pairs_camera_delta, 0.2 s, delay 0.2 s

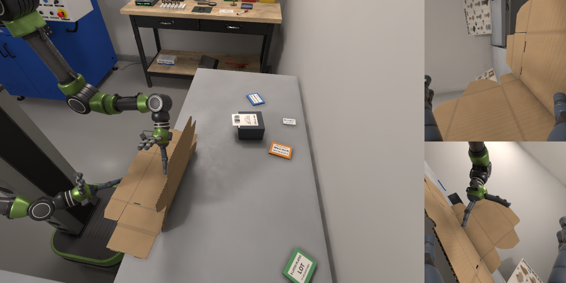R -381 131 785, 84 -51 -17, -29 -18 -94, 126, tips 0 -103 127, 12 101 129, -12 101 129. L -205 81 775, -8 86 -51, 17 51 84, 126, tips 0 100 129, 12 -101 129, -12 -101 129. Base. Camera 753, 0 -66 -75

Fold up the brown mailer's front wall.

R: position x=+30 y=-20 z=-19 rotation rx=-1.4 ry=-3.6 rz=-0.7 thumb thumb_x=+0 thumb_y=+0 thumb_z=+0 index index_x=+0 index_y=+1 index_z=-1 middle middle_x=+0 middle_y=+1 middle_z=-1 | L: position x=-1 y=+18 z=+17 rotation rx=+1.2 ry=+0.3 rz=+0.5 thumb thumb_x=+0 thumb_y=+3 thumb_z=-2 index index_x=+0 index_y=-1 index_z=-1 middle middle_x=+0 middle_y=-1 middle_z=-1 | base forward=+0 left=+0 turn_left=+0.0
